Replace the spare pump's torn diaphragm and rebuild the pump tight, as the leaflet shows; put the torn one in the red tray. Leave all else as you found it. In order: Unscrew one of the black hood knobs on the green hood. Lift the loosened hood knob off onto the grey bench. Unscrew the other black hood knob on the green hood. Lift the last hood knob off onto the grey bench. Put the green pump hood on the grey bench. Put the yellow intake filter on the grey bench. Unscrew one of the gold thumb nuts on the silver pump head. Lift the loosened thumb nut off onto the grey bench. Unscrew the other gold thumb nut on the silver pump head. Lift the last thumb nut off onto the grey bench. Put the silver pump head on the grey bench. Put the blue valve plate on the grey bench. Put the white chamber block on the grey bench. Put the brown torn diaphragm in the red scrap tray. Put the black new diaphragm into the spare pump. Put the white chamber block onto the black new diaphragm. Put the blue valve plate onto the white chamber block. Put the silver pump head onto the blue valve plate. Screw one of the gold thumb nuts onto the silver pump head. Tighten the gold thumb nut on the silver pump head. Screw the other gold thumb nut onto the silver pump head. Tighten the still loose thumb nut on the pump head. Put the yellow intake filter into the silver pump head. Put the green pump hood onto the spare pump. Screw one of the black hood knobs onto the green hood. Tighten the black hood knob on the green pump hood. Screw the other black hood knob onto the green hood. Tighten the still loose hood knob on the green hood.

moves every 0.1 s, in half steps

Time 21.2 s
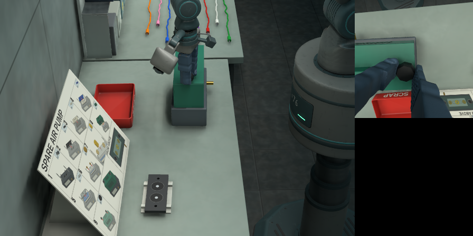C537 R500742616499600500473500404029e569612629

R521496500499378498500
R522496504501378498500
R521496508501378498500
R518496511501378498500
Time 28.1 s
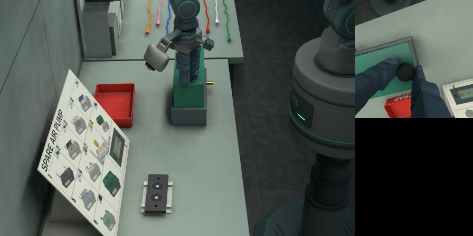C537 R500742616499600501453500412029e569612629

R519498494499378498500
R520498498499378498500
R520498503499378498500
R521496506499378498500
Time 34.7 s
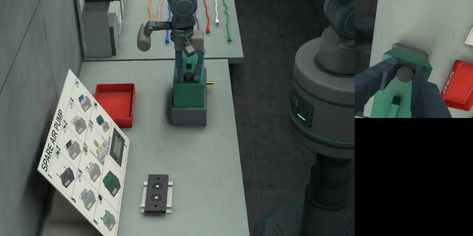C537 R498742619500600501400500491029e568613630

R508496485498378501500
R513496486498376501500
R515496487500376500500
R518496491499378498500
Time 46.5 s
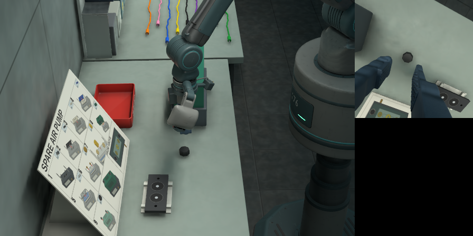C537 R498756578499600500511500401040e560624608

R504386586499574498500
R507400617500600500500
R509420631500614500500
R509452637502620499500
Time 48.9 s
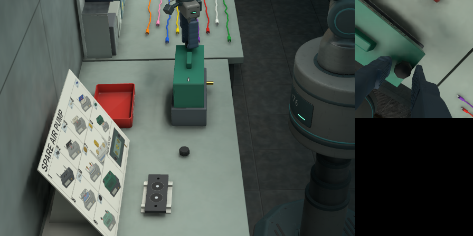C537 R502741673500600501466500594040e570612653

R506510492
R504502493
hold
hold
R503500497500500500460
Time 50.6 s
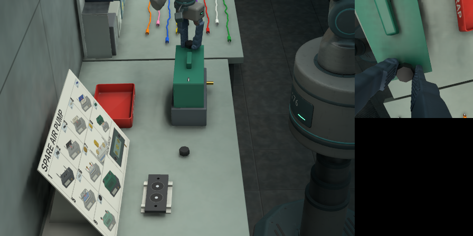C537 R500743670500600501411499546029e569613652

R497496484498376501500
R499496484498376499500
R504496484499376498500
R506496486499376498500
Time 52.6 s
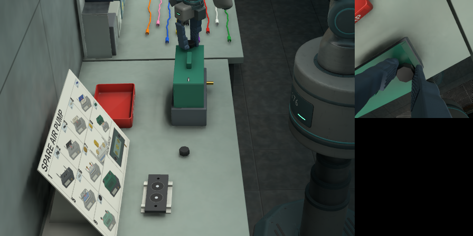C537 R506742671500600500570500572029e572611653

R497496505502426499500
R499496502502458499500
hold
R504496499
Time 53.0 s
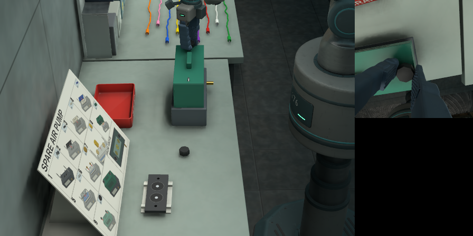C537 R505742671500600500549500587029e572611653

hold
R504496499502500499512
hold
hold
hold
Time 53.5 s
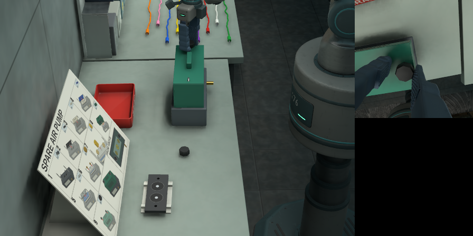C537 R506742672500600501549499587041e572611653

R503498497501506502500
R508498498501534502500
R514498498500568500500
R517498493500596500500
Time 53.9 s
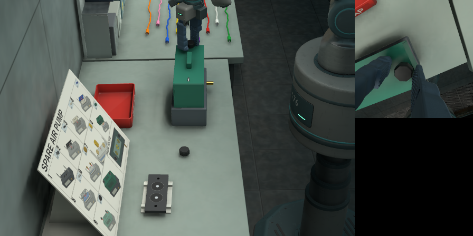C537 R507742671500600501574500567041e573611653

R514498485500614500500
R511496480500622500500
R506496477500624500500
R500498479500624500500
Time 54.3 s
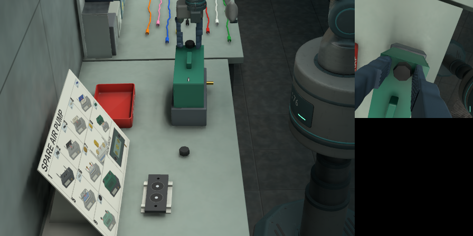C537 R509742668500600501599500486041e574610651

R496498480501624502500
R492498481501622502500
R489498482499622502500
R486498487498624501500
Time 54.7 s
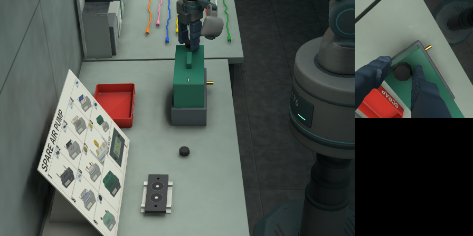C537 R506742664500600501552501414041e573610650

R483498492498624501500
R482498495500622500500
R483496499501622502500
R482496503501624502500
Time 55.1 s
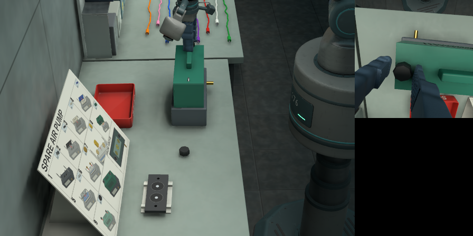C537 R502742664500600501466501406041e570612649

R484498509501624502500
R487498512501622502500
R490496515501622502500
R497496518501622502500
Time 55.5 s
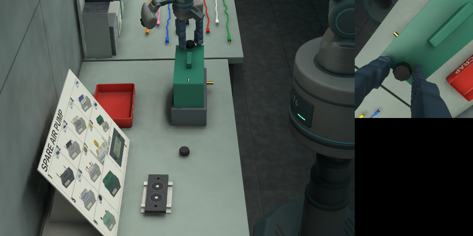C537 R499742667500600500406500467041e568613651

R499498519500624500500
R504498520500624500500
R508498519502622501500
R513498517502622501500
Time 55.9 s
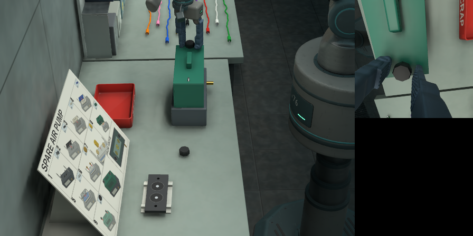C537 R499742671500600500415500552041e568614653

R517498514502620499500
R517496510500608500500
R514496504500588500500
R512496497500552500500
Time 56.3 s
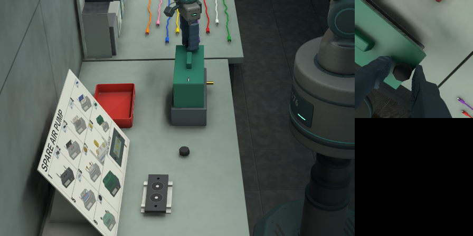C537 R502742673500600500470500595041e570613654

R508498491502518499460
R506498492502502499500
hold
hold
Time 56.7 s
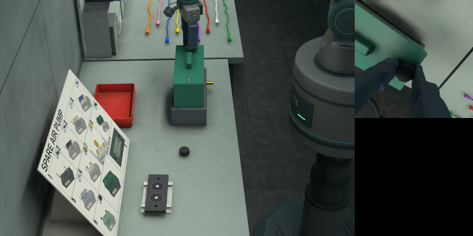C537 R503742672500600501473499596029e570612653

hold
hold
R502498499498494501500
R499498496498466501500
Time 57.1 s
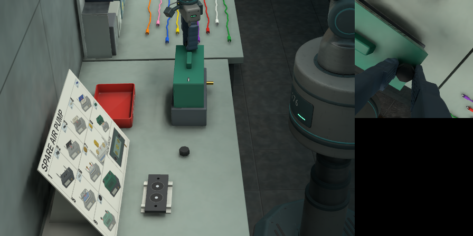C537 R502742672500600501469499595029e570612653

R494496495500432500500
R491496492500402500500
R492496488500386500500
R494496487500380500500
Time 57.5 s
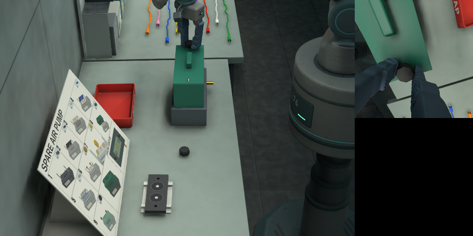C537 R500742670500600501414499551029e569613652

R497498484499378498500
R499496484499376498500
R503496482498376499500
R508496483498378499500
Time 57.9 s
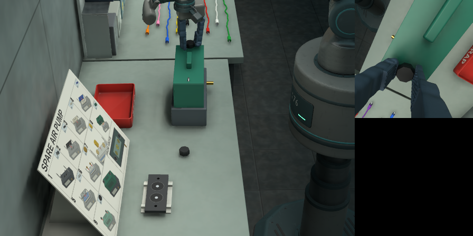C537 R500742667499600501406500466029e569613651

R510496485498378499500
R513496488499376498500
R516496489499376498500
R517496493499378498500
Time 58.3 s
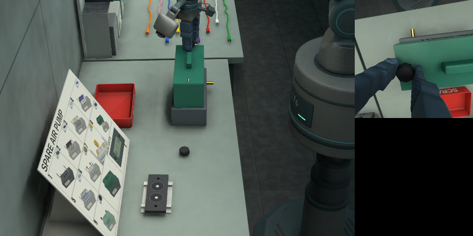C537 R502742665499600501467500406029e570612650

R518496497499378498500
R519496501501376498500
R518496503501376498500
R516496506501378498500
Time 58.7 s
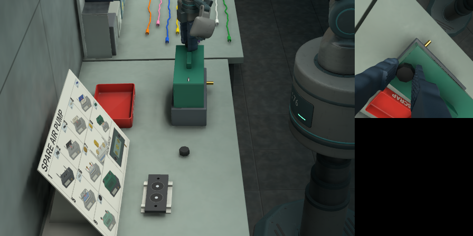C537 R506742665499600500552500415029e572611650

R515496510501378498500
R512496511502376499500
R508496514502376499500
R506496515502376499500
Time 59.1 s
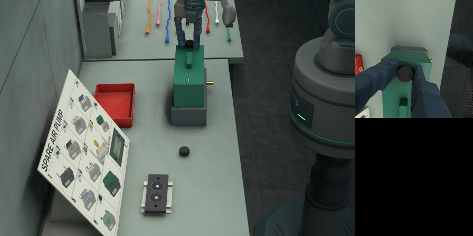C537 R507742668500600499599500487029e573610651

R502496514502378499500
R498496515502378499500
R495496512502380499500
R495496510502392501500
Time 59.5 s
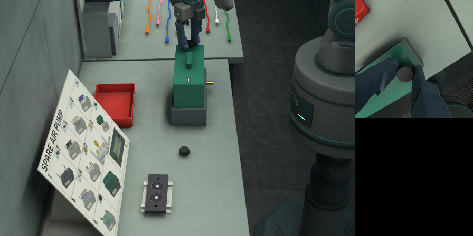C537 R506742671500600500574500567029e572611653

R493496506502412501500
R497496503502448501500
R500496500502480501500
hold
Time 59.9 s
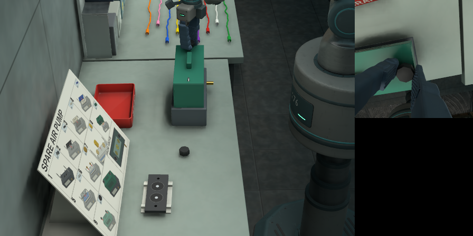C537 R505742671500600500549500587029e572611653

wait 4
R503496497
hold
hold
R503496497500500500512
hold
hold
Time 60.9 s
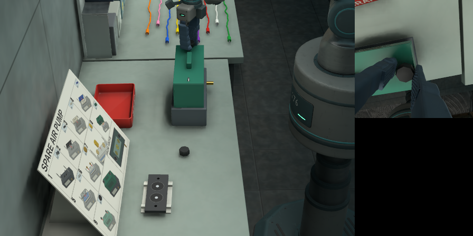C537 R505742672500600500549500587040e572611653

hold
R505496496500518500500
R512496497500550500500
R517496495500584500500
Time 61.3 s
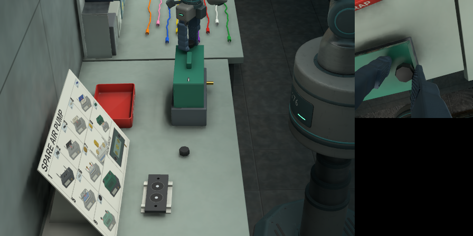C537 R506742671500600500562500579041e572611653

R519496488500608500500
R514498483500618500500
R508498479500622500500
R502498479500624500500
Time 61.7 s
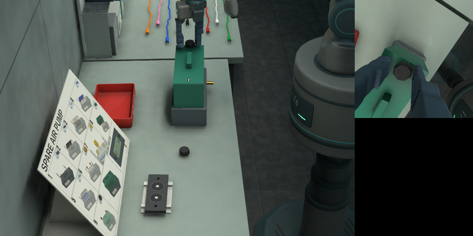C537 R509742668500600500600500509041e574610651

R498498478500624500500
R494498479500622500500
R491498482500622500500
R488498487501624502500
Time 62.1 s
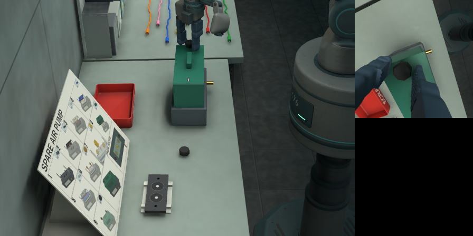C537 R507742664500600501570500428041e573610650

R485498490501624502500
R483496492501624502500
R482496497499622502500
R484498503499622502500
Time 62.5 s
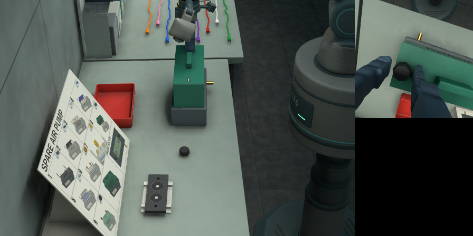C537 R503742663500600501488501401041e571611649

R483498507501624502500
R484498511500624500500
R487498514500622500500
R492496517501622502500
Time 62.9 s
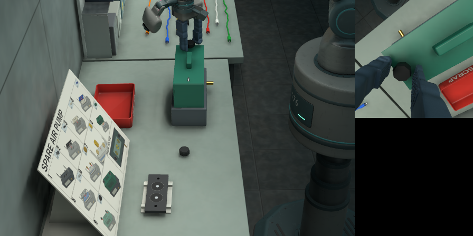C537 R499742666501600500415501447041e568613651

R497496518501622502500
R501496518501624502500
R506498519502624501500
R511498518502622499500
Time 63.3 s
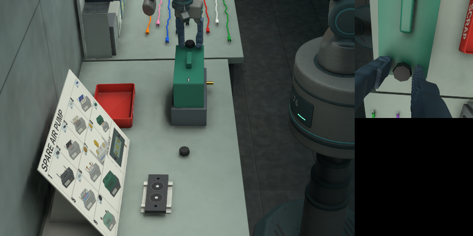C537 R499742670500600500405500532041e568613652

R515498514502622499500
R516498512500614500500
R517498508501600502500
R515496502502570501500
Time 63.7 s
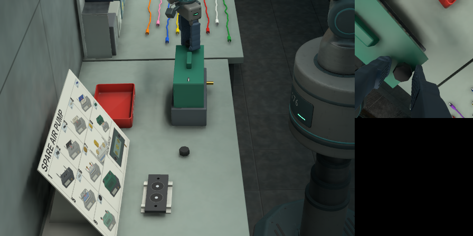C537 R502742673500600500459500591041e570613654

R510496493502534499500
R505498490500508500460
hold
hold
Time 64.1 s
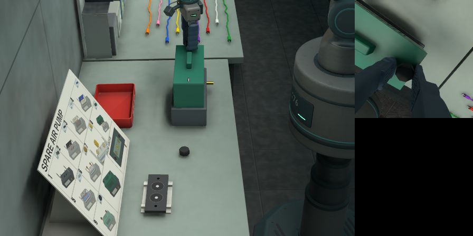C537 R503742672499600501473499596030e570612653

hold
R501498496499482498500
R496498495499448498500
R493498492499416498500
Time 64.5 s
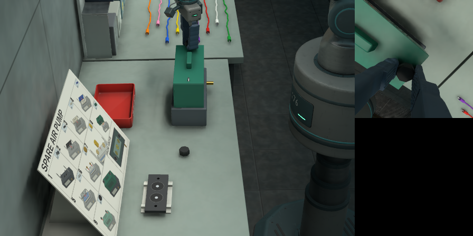C537 R502742672500600501458499591029e570612653

R492498488499392498500
R494498485498380499500
R495498483498376499500
R499498482498376499500
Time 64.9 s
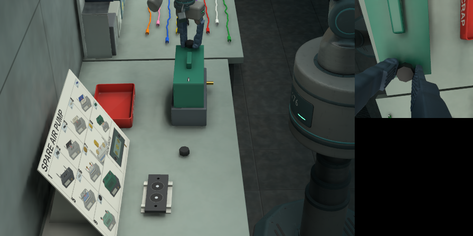C537 R500742670500600501405499532029e569613652

R503498480498374499500
R507498481499374498500
R510498483499374498500
R512498484499376498500
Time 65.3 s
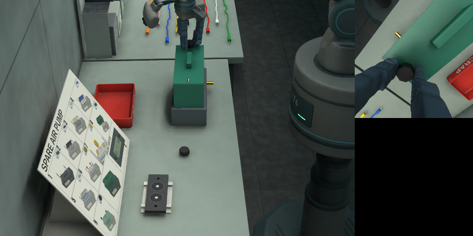C537 R500742666499600501415500447029e570612650

R515498487499376498500
R518498489499376496500
R519498492501376498500
R520498496501376498500
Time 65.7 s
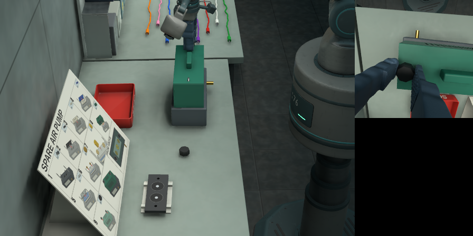C537 R503742665499600500488500401029e571611650

R519498501501376498500
R518498503501376498500
R516498506501378498500
R513498509501378498500
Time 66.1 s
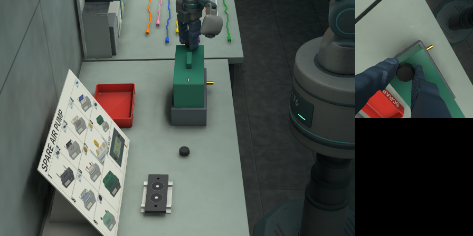C537 R506742666499600500570500428029e573610650

R512498511502376499500
R508498512502376499500
R504498513502376499500
R501498512502378499500
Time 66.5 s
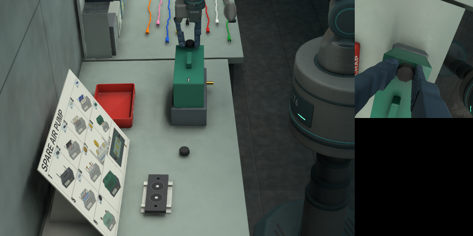C537 R507742669500600500600500509029e573610652

R498498513502378499500
R495498510502384499500
R494498508502398499500
R495498504502430501500
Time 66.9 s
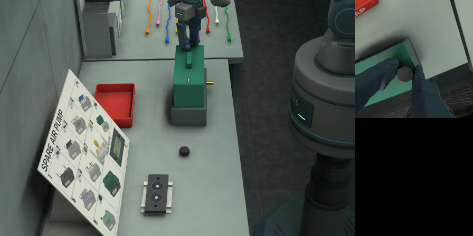C537 R506742671500600500561500579029e572611653

R500498500502466501500
R501498498
hold
hold
R503498497502500499512
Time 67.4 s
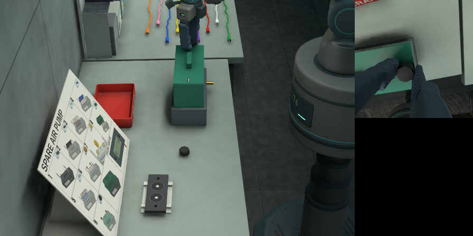C537 R505742671500600500549500587029e572611653

hold
hold
hold
hold
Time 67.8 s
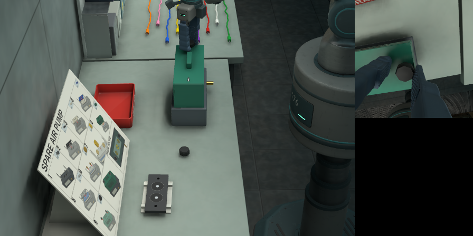C537 R506742672500600501548499588041e572611653

hold
R503498497501514502500
R508498500501534502500
R514498498500564500500
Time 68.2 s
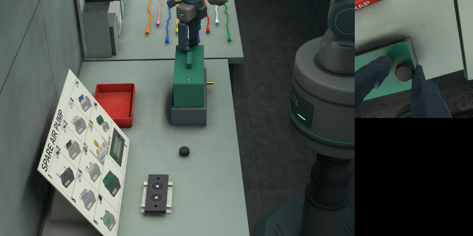C537 R506742672500600501562499579041e573611653

R516496491500596500500
R514496485500614500500
R509498481501620502500
R504498478500620500500
